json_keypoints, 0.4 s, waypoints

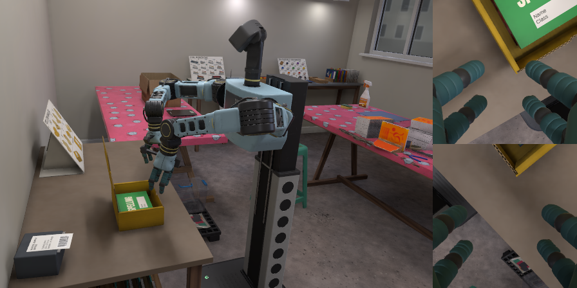R 393 -140 152, -4 6 -100, 77 -63 -7, 63, tips 18 -40 131, 19 40 131, -19 39 131, -19 -39 131. L 450 137 180, 16 -20 -97, -52 -85 9, 34, tips 19 25 131, 19 -25 131, -19 -25 131, -19 25 131. Base. Camera 704 1200 729, -37 -86 -34, -93 37 6
{"right": {"points": [397.7, -147.2, 272.1, 360.5, -113.7, 155.4, 424.7, -166.5, 149.5], "thumb": [18.5, -40.0, 130.6], "index": [18.6, 39.6, 130.8], "middle": [-18.6, 39.2, 131.1], "ring": [-18.6, -39.4, 130.8]}, "left": {"points": [430.1, 160.9, 296.2, 435.3, 113.8, 182.7, 463.8, 159.8, 177.9], "thumb": [18.9, 25.2, 130.9], "index": [18.6, -25.4, 131.3], "middle": [-18.6, -25.0, 131.3], "ring": [-18.6, 25.1, 131.1]}, "base": [0.0, 0.0, 0.000]}

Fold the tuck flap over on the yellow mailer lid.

{"right": {"points": [463.3, -193.5, 335.0, 420.7, -112.3, 242.4, 470.5, -192.6, 204.9], "thumb": [18.5, -49.3, 130.6], "index": [18.6, 48.8, 130.9], "middle": [-18.6, 49.4, 131.1], "ring": [-18.6, -49.4, 130.8]}, "left": {"points": [503.2, 198.6, 368.3, 491.9, 109.2, 281.9, 508.5, 166.8, 247.7], "thumb": [18.9, 33.5, 130.9], "index": [18.6, -34.1, 131.3], "middle": [-18.6, -34.1, 131.3], "ring": [-18.6, 34.0, 131.2]}, "base": [0.0, 0.2, -0.001]}
